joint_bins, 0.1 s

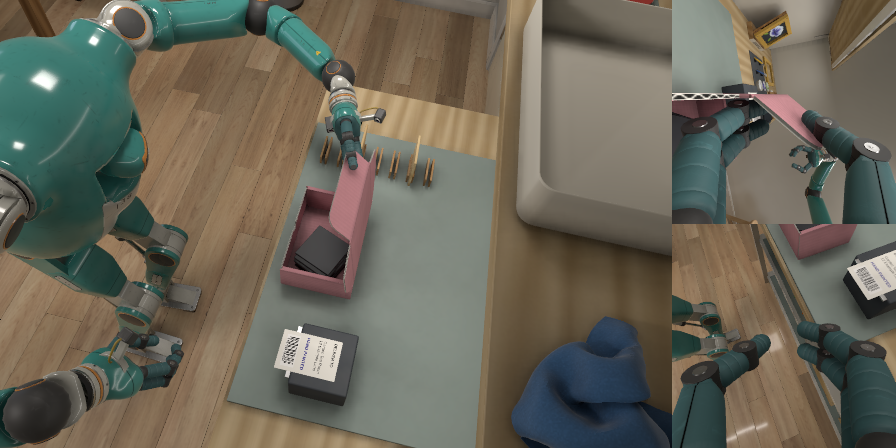R joints 1 77 44 117 120 -84 45, 374 -349 986, 23 64 -73, 94 -34 0, 24, tips 0 -21 145, 12 20 147, -12 20 147. L joints 75 65 -44 96 -36 28 -80, 612 61 1037, 35 -93 -9, -19 -16 97, 29, tips 0 25 146, 12 -20 146, -12 -22 147. Torso joints 406. Base. Camera 658 -561 1828, -6 53 -85, 97 22 7

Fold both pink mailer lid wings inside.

128 128 128 128 128 128 128 49 128 128 128 128 128 128 128 128 128 136 136 112 141 111 102 131 54 128 127 127 128 128 128 128 128 128 128 128 128 128
